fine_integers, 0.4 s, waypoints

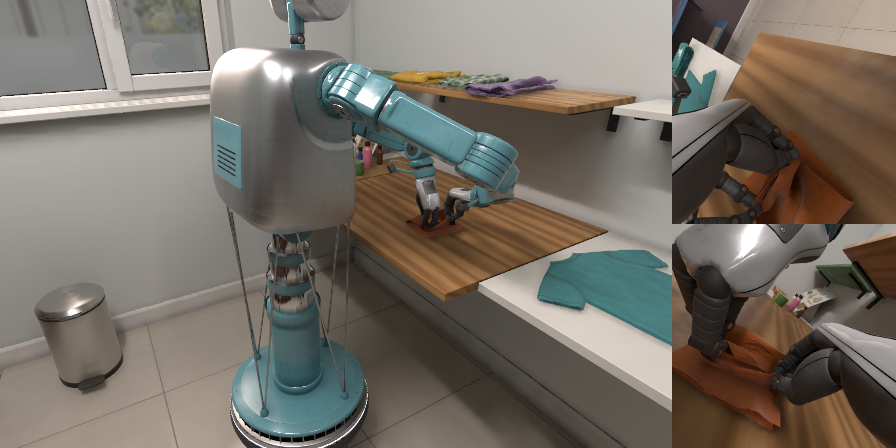R 445 -213 811, 6 36 -93, 29 89 36, 0, tips 17 42 122, 21 55 124, 5 52 123. L 352 -196 813, 20 22 -95, 30 91 28, 0, tips 12 -49 122, 22 -47 124, 4 -49 126. Base. Camera -500 -982 1328, 51 75 -41, 82 -57 -2
44452,-21273,81058,4710,30469,5756,0,1657,4246,12235,2092,5462,12429,488,5225,12323,35241,-19585,81279,4898,29136,3841,0,1179,-4913,12200,2208,-4658,12445,384,-4919,12567,0,0,0

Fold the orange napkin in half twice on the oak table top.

44448,-21255,81070,4710,30469,5758,0,2031,7303,10530,1985,3324,11379,484,4440,11879,35026,-20129,81443,4900,29142,3844,2241,1606,-2544,12455,2141,-6683,12523,359,-6442,12583,2,1,1
